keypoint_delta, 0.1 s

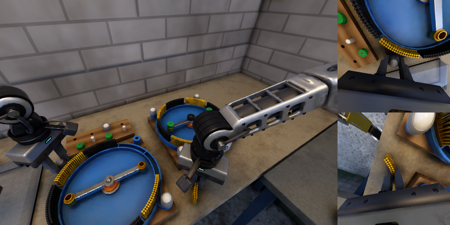R 81 409 196, -1 100 0, -91 -1 42, 8. L -313 372 232, 0 100 1, -12 1 -99, 28. Base. Camera 446, 0 62 78, 100 0 0

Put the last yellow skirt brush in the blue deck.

R499500502493499503507500497 L500506500503499528497499472 B500500500
